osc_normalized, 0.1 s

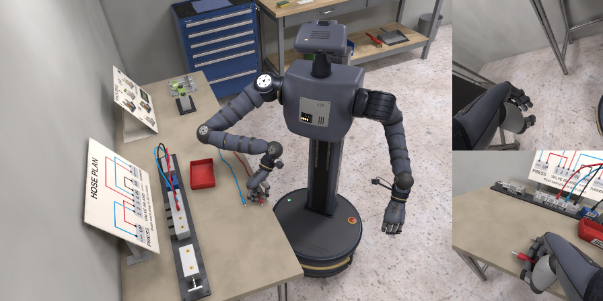R 423 -114 851, 27 28 -92, 72 -69 0, 0, tips 18 37 105, 18 59 106, 6 43 67, -10 40 59, -21 40 54. L 201 363 659, 0 0 -100, -100 -1 0, 15, tips 15 -32 124, 21 -62 125, 4 -62 126, -12 -63 122, -28 -65 109. Base. Camera 1201 335 1936, -61 -45 -66, -49 86 -13

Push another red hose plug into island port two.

[0.031, 0.034, 0.105, -0.034, 0.037, 0.027, 1.00, -0.007, -0.023, 0.013, -0.008, 0.024, 0.013, 0.000, 0.000, -0.011, 0.000, 0.000, 0.000, -0.002, 0.002, -0.009, 0.000, 0.000, 0.000, 0.000, 0.000, 0.000, 0.68, 0.000, 0.000, 0.000, 0.000, 0.000, 0.000, 0.000, 0.000, 0.000, 0.000, 0.000, 0.000, 0.000, 0.000, 0.000, 0.000, 0.000, 0.000]
